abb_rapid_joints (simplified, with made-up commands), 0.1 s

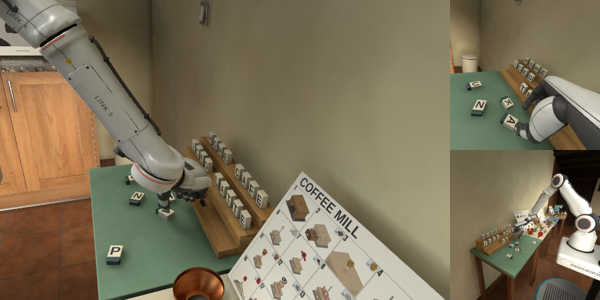R joints 21 37 109 -92 -58 85, 608 -6 68, -7 32 -94, 79 59 15, 21, tips 21 37 177, 21 96 178, 9 62 105, -14 57 94, -30 56 85. Torso joints 518. Base. Camera 423 -747 620, 36 81 -46, 93 -36 8
MoveAbsJ [21.3,36.9,109.0,-92.2,-58.0,84.5], v10, fine, tool0;
g_MoveTo 20.7;
Set_thumb [20.9,37.1,177.0];
Set_index [21.3,96.2,177.8];
Set_middle [8.5,61.9,105.3];
Set_ring [-13.9,57.2,93.9];
Set_little [-30.2,55.5,84.6];
Set_torso [518.3];
Set_base [0.0,0.0,0.0];

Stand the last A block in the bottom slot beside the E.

MoveAbsJ [21.7,39.4,105.2,-96.4,-60.1,97.7], v200, fine, tool0;
g_MoveTo 20.5;
Set_thumb [20.9,37.2,177.0];
Set_index [21.2,95.1,178.0];
Set_middle [8.8,62.2,105.0];
Set_ring [-14.0,57.0,93.6];
Set_little [-29.9,55.7,84.8];
